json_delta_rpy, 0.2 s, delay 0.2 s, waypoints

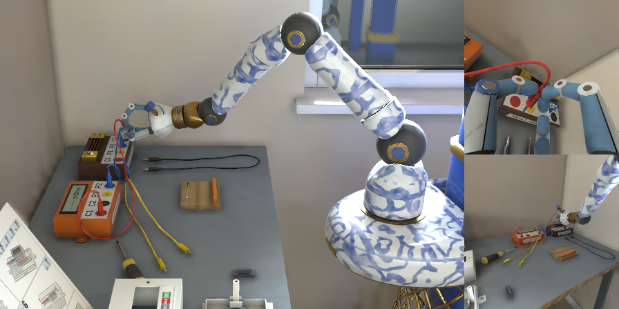R 664 -381 151, 90 -37 -25, -31 -92 24, 6, tips 0 -14 132, 5 6 130, -7 8 130. Base. Camera 757 1198 833, -22 -87 -44, -97 24 1

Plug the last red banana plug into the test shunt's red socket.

{"arm": {"position": {"x": 26.5, "y": -11.3, "z": -36.9}, "rotation": {"roll": -1.4, "pitch": -4.7, "yaw": 3.2}, "grip": 0.00, "thumb": {"thumb_x": 0.0, "thumb_y": 12.9, "thumb_z": -8.2}, "index": {"index_x": -10.7, "index_y": -9.2, "index_z": -10.6}, "middle": {"middle_x": 11.7, "middle_y": -10.3, "middle_z": -10.6}}, "base": {"forward": -0.1, "left": 0.1, "turn_left": 0.0}}
